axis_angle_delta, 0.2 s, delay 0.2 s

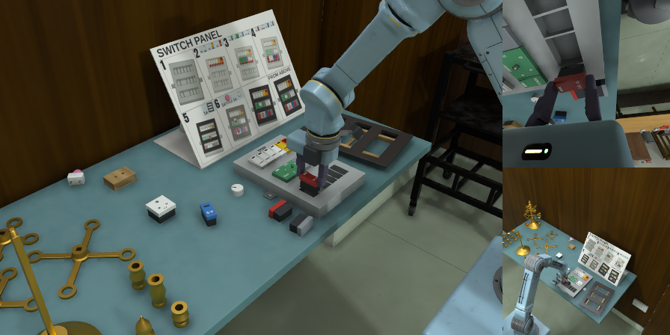R 499 70 892, -1 0 -100, -100 0 1, 43. Camera 52 750 1475, 57 -60 -57, -73 -69 0

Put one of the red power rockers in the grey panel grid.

position: 0.1 0.1 -0.2; rotation: 0.66 -0.74 -0.08 0.5; gripper: 3.3
